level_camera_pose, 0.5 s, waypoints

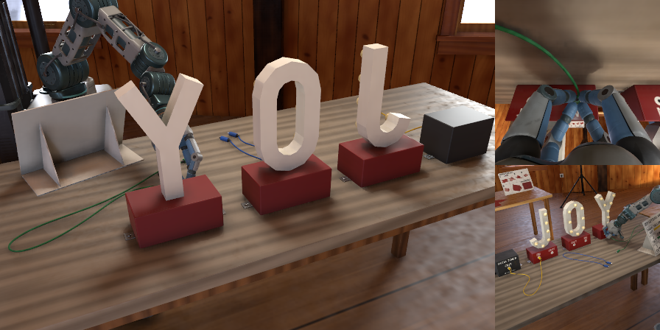R -168 546 954, 28 71 -65, 85 -50 -18, 10, tips 0 -17 156, 16 0 156, 0 12 155, -13 0 155. Base. Camera 599, -1 47 88, 100 3 0
R458637489528571435585450482010t500500500i500500500m500500500r500500500 B500500500

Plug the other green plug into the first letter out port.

R458637488528571435585450482021t500497501i505500501m500508503r492500503
